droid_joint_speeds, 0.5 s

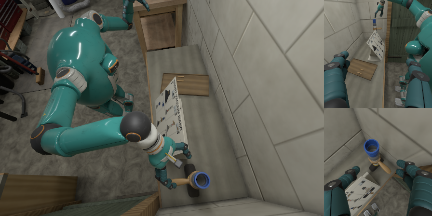R joints 114 100 -85 80 -97 81 -49, 517 -613 1184, 43 -35 -83, -61 -79 1, 84, tips 0 -51 146, 12 50 147, -12 50 147. L joints 37 47 43 125 -58 99 -108, 319 247 1196, 23 -92 -32, -97 -21 -11, 126, tips 0 75 145, 12 -74 147, -12 -74 147. Torso joints 466. Base. Camera 503 -644 1697, -7 44 -89, 100 -1 -8

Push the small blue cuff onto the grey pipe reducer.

[0.03, 0.28, 0.10, 0.42, 0.01, 0.15, 0.13, 0.33, 0.000, 0.000, 0.000, 0.000, 0.000, 0.000, 0.000, 0.000, 0.000, 0.00, 0.00, 0.00, 0.00, 0.00, 0.00, 0.00, 0.00, 0.000, 0.000, 0.000, 0.000, 0.000, 0.000, 0.000, 0.000, 0.000, 0.000, 0.000, 0.000, 0.000]
